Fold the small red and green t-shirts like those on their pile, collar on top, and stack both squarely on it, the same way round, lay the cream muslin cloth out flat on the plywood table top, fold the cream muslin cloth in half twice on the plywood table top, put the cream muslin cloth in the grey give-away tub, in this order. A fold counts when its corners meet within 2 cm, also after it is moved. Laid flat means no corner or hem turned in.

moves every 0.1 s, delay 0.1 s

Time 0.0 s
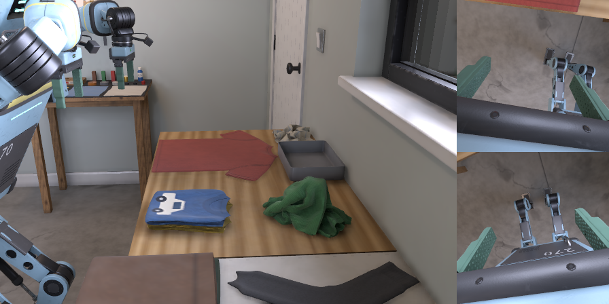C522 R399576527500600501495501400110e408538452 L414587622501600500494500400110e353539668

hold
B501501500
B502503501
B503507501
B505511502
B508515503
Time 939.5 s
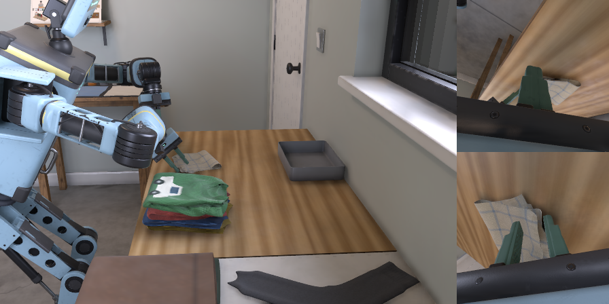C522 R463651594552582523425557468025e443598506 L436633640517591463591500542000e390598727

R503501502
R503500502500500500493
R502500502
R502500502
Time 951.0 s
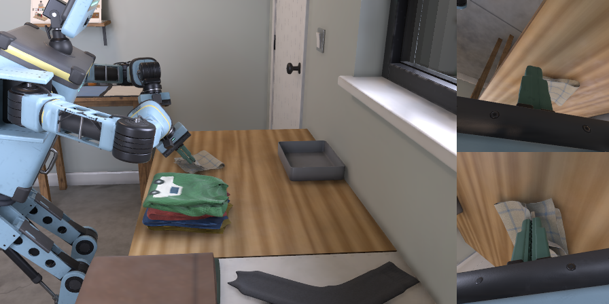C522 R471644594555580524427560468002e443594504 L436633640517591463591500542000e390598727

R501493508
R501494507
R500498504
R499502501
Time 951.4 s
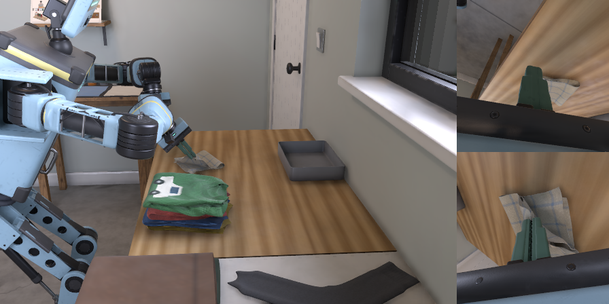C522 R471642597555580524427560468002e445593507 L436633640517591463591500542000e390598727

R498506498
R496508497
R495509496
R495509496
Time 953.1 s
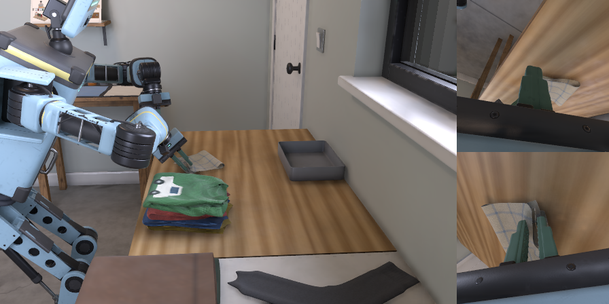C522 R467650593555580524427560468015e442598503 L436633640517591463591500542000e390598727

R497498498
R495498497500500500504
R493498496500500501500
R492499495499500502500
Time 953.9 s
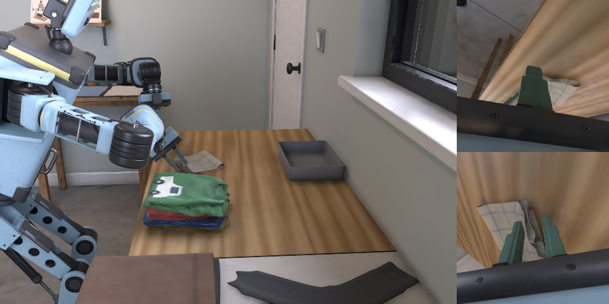C522 R461648589551583522424555467026e442595501 L436633640517591463591500542000e390598727

R490487495496500508500
R492486496496500508500
R496491498
R499497499499500502500
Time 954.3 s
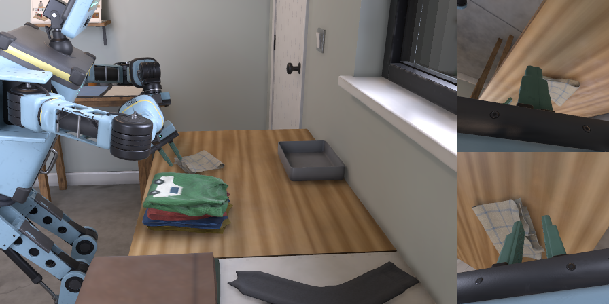C522 R457642587541589518418545464026e443590501 L436633641517591463591500542000e390598727

R500500500
hold
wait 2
R501501500
hold
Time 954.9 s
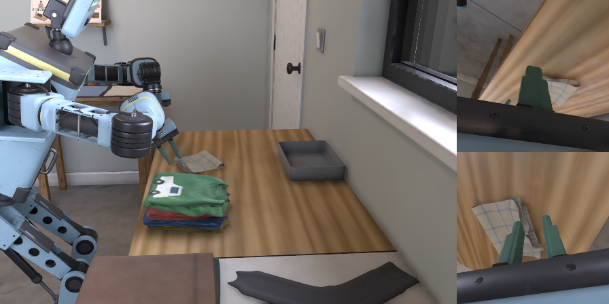C522 R457642587540590518418544464026e443590501 L436633640517591463591500542000e390599727

hold
hold
R503498503499500503500
R505496507497499506504
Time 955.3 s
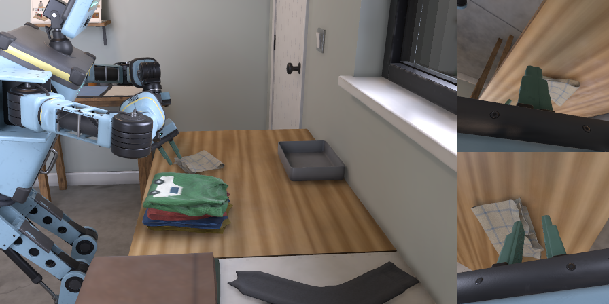C522 R458642588539591517417542464026e443590502 L436633640517591463591500542000e390599727

R506496510496498508500
R507496510496499509503
R508497510495499510500
R509497511495498510503
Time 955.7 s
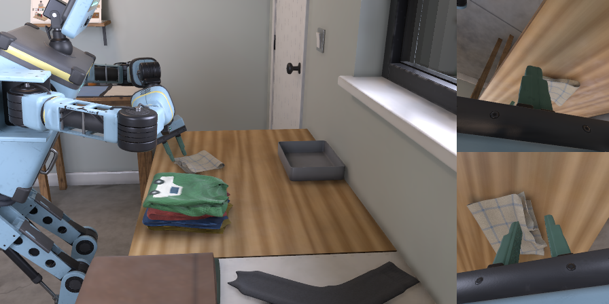C522 R461641592526596512413529460033e446588509 L436633640517591463591500542000e390599727

R509499513495498510500
R509501513496499510500
R510503512496500509500
R510504512496500507503
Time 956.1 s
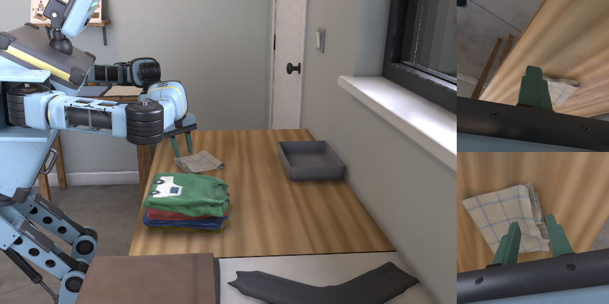C522 R465641597511599506410513457036e449587518 L436633640517591463591500542000e390599727

R510506512497500506500
R509507511497500506500
R508508509498500505500
R506507507498500504500
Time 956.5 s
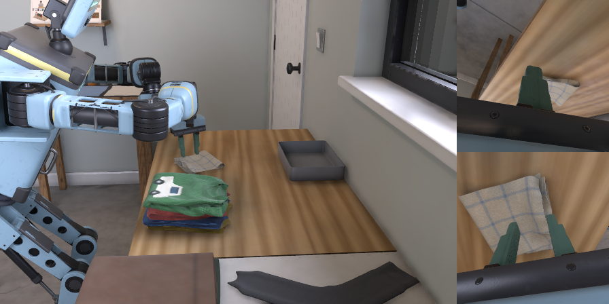C522 R469644602502600501410502457039e450588526 L436633641517591463591500542000e390598727

R504504504
R501501502500500501500
hold
R500500499500500500500
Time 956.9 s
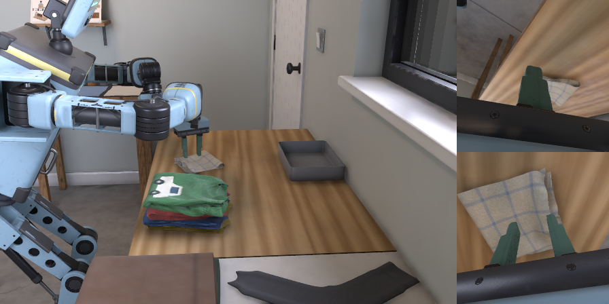C522 R470645603500600500410500457039e450589529 L436633640517591463591500542000e390599727

hold
hold
R501503500
R502506500
R501508501
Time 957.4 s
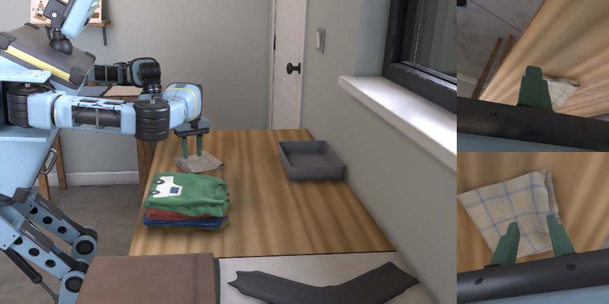C522 R470646603500600500410500457039e450590529 L436633640517591463591500542000e390599727

R501509501
R501510501
R501510501
R501509501
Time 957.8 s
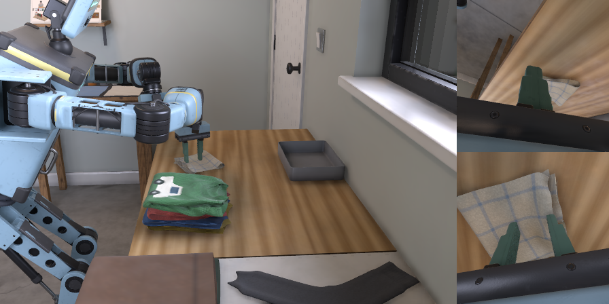C522 R471650603500600500410500457039e450592529 L436633640517591463591500542000e390599727

R501507500
hold
R500501500
hold
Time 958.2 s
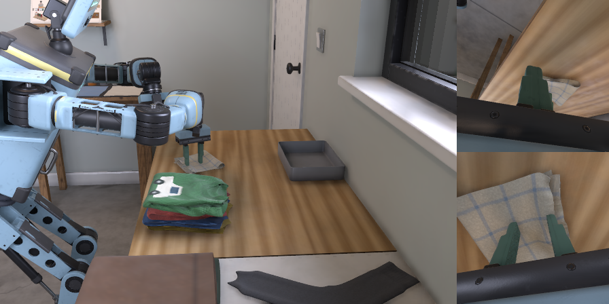C522 R471652603500600500410500457039e450593529 L436633640517591463591500542000e390599727

hold
R500501500
R500504500
R500506500
R500505501
R500503501
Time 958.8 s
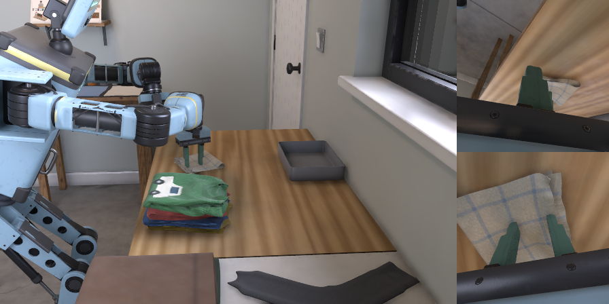C522 R471654603500600500410500457039e449594530 L436633640517591463591500542000e390599727

R500503500
R500504500
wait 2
R500503500
R500503500500500500496
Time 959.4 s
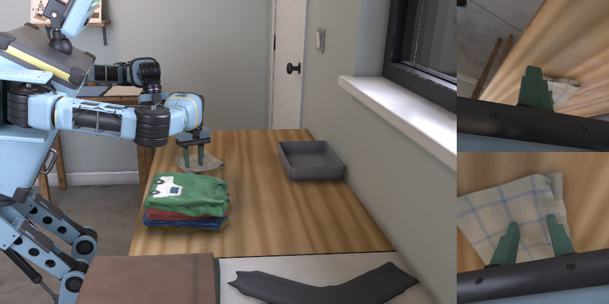C522 R471654603500600500410500457039e449594530 L436633640517591463591500542000e390599727

hold
hold
hold
R500503500500500499496
hold
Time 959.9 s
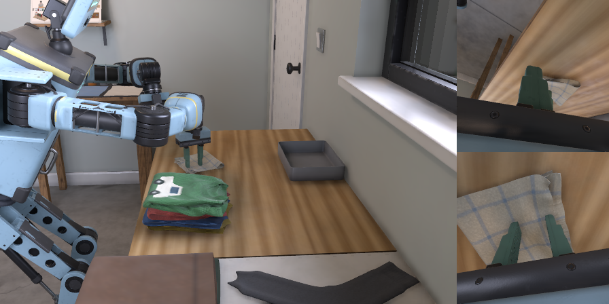C522 R471654603500600500410500457031e449594530 L436633640517591463591500542000e390599727

hold
hold
R500503500500500500495
hold
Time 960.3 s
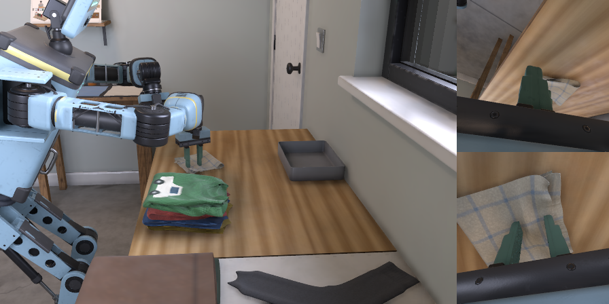C522 R471654603500600500410500457027e449594530 L436633640517591463591500542000e390599727

hold
hold
R500503500500500500495
hold
hold
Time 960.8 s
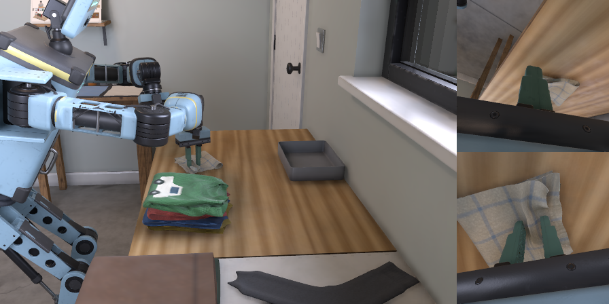C522 R471654603500600500410500457022e450594530 L436633640517591463591500542000e390599727

R500504500
R500504500500500500495
R500503500
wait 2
R500503500500500500495
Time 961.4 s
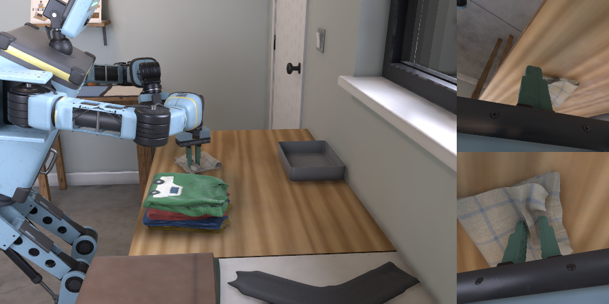C522 R471654604500600500410500457013e449594530 L436633640517591463591500542000e390599727

hold
hold
R500504499
R500503499500500500496
hold
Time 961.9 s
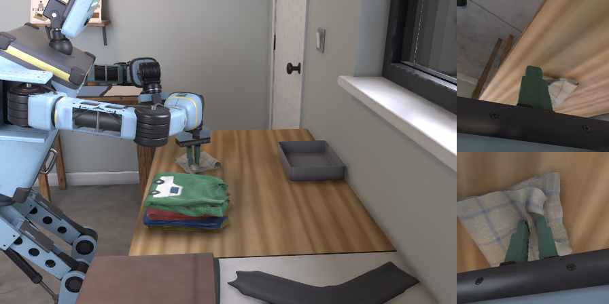C522 R471654603500600500410500457010e449594530 L436633640517591463591500542000e390599727

R500504500
hold
R500503499500500500497
R500503499500500500497
hold
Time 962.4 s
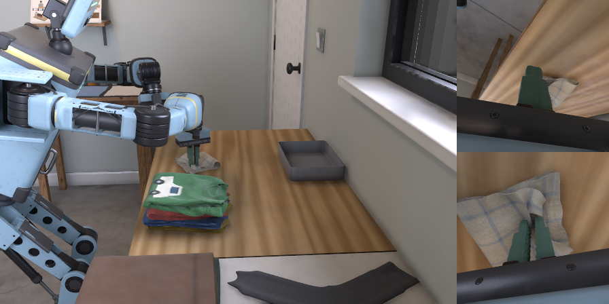C522 R471654604500600500410500457009e449594530 L436633640517591463591500542000e390599727

hold
R500504500
hold
R500503500
hold
hold
hold
hold
hold
hold
hold
R500504500
hold
R500503500
hold
hold
hold
hold
hold
hold
hold
R500504500
hold
R500503500
hold
hold
hold
hold
hold
hold
hold
hold
R500504500
hold
R500503500
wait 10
R500504500
hold
R500503500
hold
hold
hold
hold
hold
hold
hold
R500504500500500500504
hold
R500503499500500500504
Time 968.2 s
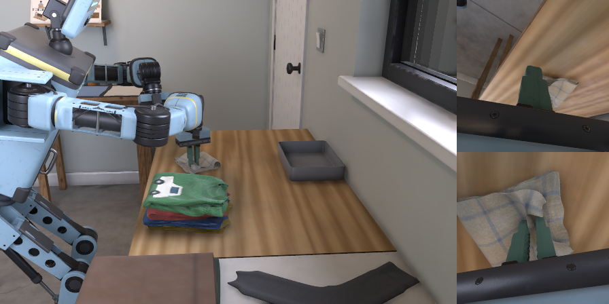C522 R471654604500600500410500457012e449594530 L436633640517591463591500542000e390599727

hold
R500503499500500500504
hold
R500503500500500500504
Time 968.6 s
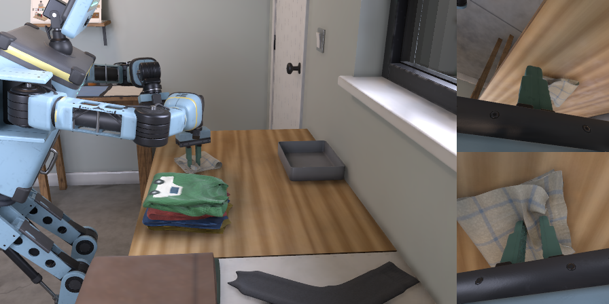C522 R471654604500600500410500457020e449594530 L436633641517591463591500542000e390599727

hold
R499503499500500500504
hold
R499503499500500500504
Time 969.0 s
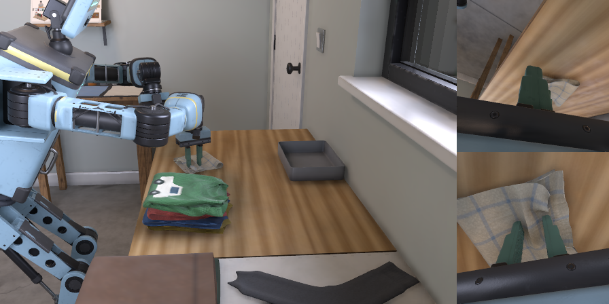C522 R471654604500600500410500457027e449594530 L436633640517591463591500542000e390599727

hold
R500503500500500500504
hold
R499503499500500500504
